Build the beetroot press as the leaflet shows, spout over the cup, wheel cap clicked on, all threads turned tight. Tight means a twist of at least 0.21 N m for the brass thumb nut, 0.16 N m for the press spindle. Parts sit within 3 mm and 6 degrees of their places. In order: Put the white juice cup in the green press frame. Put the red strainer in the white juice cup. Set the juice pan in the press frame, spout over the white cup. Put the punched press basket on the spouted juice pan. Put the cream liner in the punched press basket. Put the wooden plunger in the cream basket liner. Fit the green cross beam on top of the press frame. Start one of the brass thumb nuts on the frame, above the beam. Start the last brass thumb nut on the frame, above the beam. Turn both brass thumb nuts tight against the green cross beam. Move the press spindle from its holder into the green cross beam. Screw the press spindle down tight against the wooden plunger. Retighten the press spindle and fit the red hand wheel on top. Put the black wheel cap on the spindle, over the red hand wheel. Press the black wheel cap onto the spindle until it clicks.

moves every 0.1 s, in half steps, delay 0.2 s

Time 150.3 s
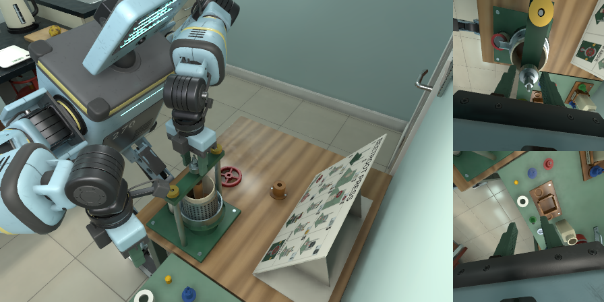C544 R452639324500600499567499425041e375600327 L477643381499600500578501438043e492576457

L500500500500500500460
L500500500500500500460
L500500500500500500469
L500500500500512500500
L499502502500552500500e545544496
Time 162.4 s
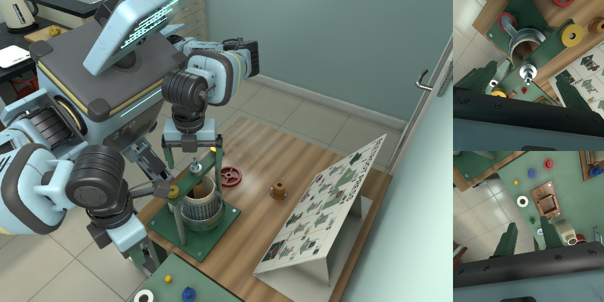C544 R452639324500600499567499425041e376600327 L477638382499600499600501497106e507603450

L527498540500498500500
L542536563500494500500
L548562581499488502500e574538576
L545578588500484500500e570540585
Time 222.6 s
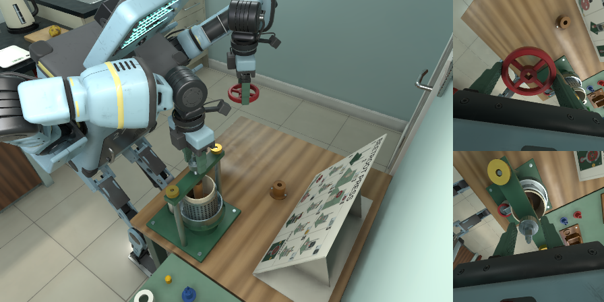C544 R478641382500600500565500424043e408573351 L509629440499600500505500400088e525589514

R501500498500400500500
R501500496500392500500
R500500500498392499500
R497500501498392499500
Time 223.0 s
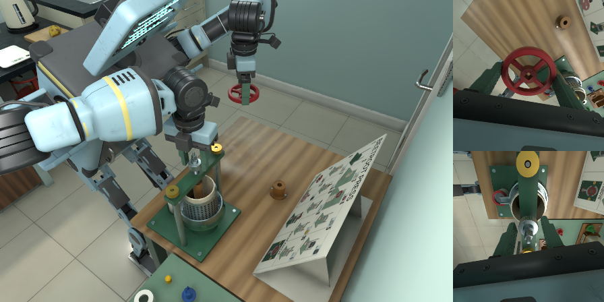C544 R478641382500600500600500492043e411584343 L509629440499600500505500400088e525589514

R497500501500392500500
R500502500500390500500
R500502500499390502500
R500500500499392502500
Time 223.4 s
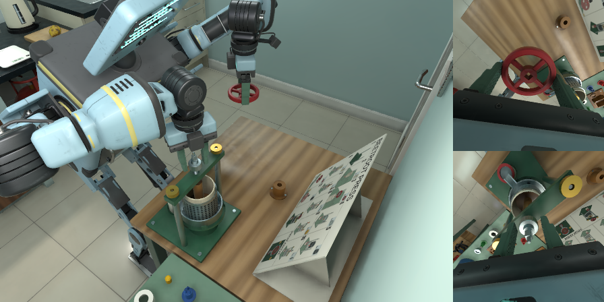C544 R478641382501600500573499568043e413591339 L509629440499600500505500400088e525589514

R500500500500392500500e507522492
R500500500500390500500
R498500499500390500500
R500500500500392500500e508522495
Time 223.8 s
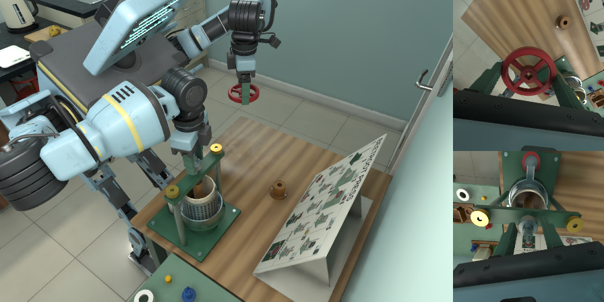C544 R478641382500600500509500600043e415597337 L509629440499600500505500400088e525589514

R500500500500392500500
R500500500499390502500
R500500500499390502500e511516500
R500500500500392500500
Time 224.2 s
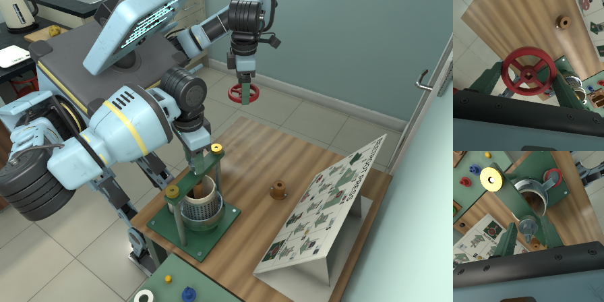C544 R477641382499600501425499566043e417602336 L509629440499600500505500400088e525589514

R500500500500392500500
R501502498500390500500
R503500499500390500500e505516498
R500500500500392500500
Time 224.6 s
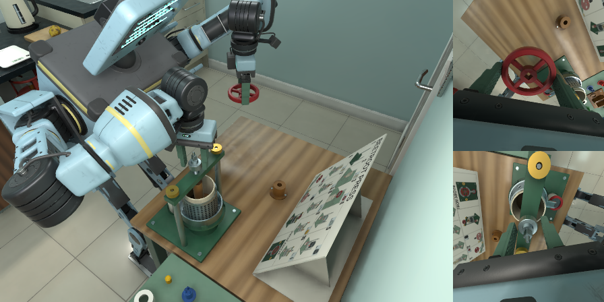C544 R478641382500600501401500490043e419607336 L509629440499600500505500400088e525589514

R500500500500392500500
R500500500497394501500e506504502
R502500501498396499500e499492502
R501500503500392500500
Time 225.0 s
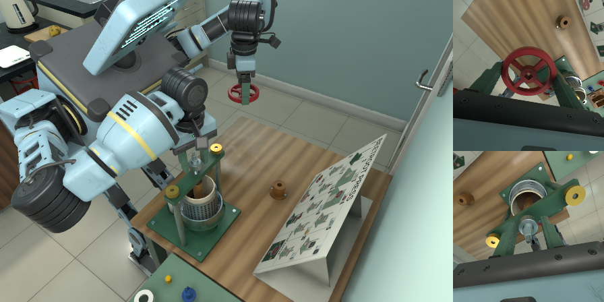C544 R478641382499600500432500427043e420609336 L509629440499600500505500400088e525589514

R500500500499416502500e504504501
R500500500500460500500
R500500500500490500500
hold
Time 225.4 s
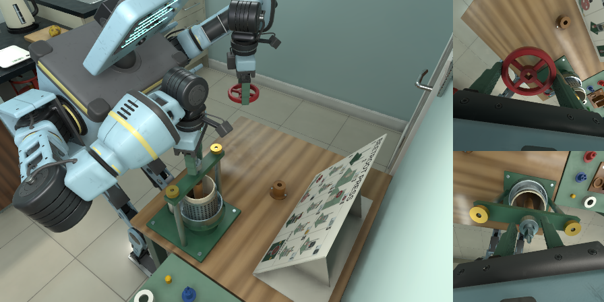C544 R478641382500600500483500401043e421609336 L509629440499600500505500400088e525589514

R500500500
R500500500500500500460
R500500500500500500460
R500500500500500500462
hold
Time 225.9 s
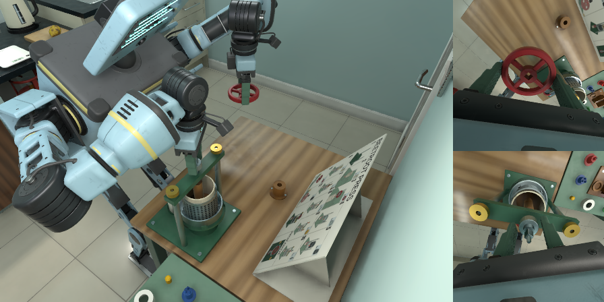C544 R478641382500600500484500401032e421609336 L509629440499600500505500400088e525589514

R500500500500526500500e494488500
R500500500500570500500
R500500500500600500500e489478500
R498500499501608498500
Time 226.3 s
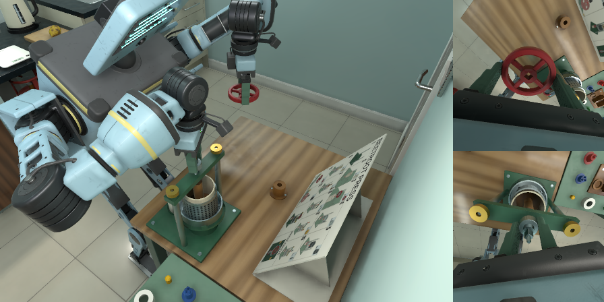C544 R478641382499600500469500405031e420607336 L509629440499600500505500400088e525589514

R498500499501608498500
R498500499500608500500e490478503
R498500499501610498500
R497500501501610498500
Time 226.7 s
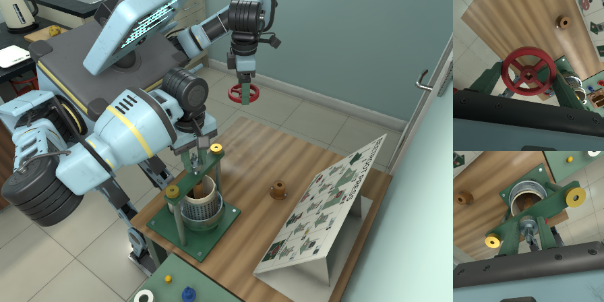C544 R478641382499600500406499467031e418603336 L509629440499600500505500400088e525589514

R497500501501610498500e489480502
R497500501501608498500
R497500501501608498500e486476503
R497500501501610498500
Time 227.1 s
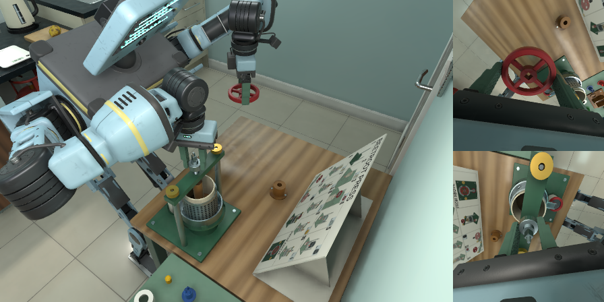C544 R478641382499600501412499548031e416599337 L509629440499600500505500400088e525589514

R497500501500610500500
R497500501500608500500e490472509
R497500501500608500500
R499500504500610500500
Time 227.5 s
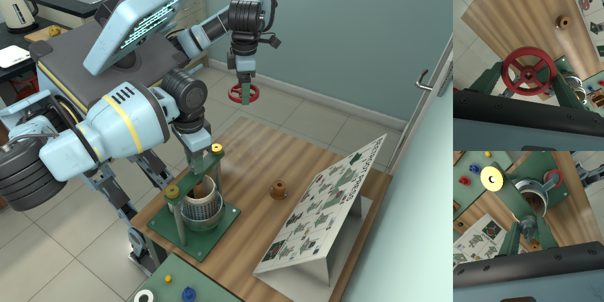C544 R478641382500600501476499597031e413593338 L509629440499600500505500400088e525589514

R499500504500610500500e492470514
R499500504500608500500
R499500502500608500500
R499500502500608500500e492470516
